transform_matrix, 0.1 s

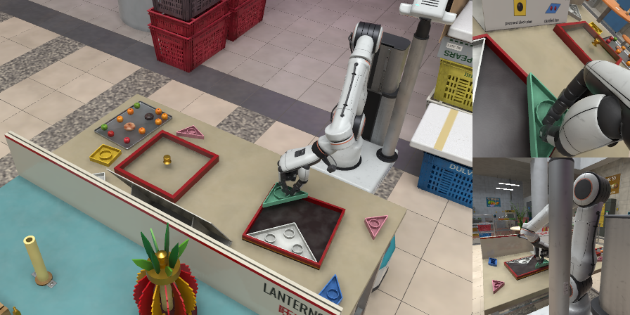R 462 -33 58, 4 0 -100, 40 -92 1, 0, tips 22 58 176, 24 75 177, 9 64 89, -14 61 79, -31 59 72. Base. Camera 1664 502 1348, -63 -41 -66, -56 83 2
matrix: 0.914 0.403 0.044 0.462 0.403 -0.915 0.004 -0.033 0.042 0.015 -0.999 0.058; gripper: 0.000; thumb: 0.022 0.058 0.176; index: 0.024 0.075 0.177; middle: 0.009 0.064 0.089; ring: -0.014 0.061 0.079; little: -0.031 0.059 0.072
base: 0.000 0.000 0.000

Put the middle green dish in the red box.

matrix: 0.913 0.404 0.054 0.462 0.404 -0.915 0.002 -0.032 0.050 0.020 -0.999 0.054; thumb: 0.023 0.070 0.172; index: 0.026 0.064 0.173; middle: 0.009 0.064 0.088; ring: -0.015 0.060 0.080
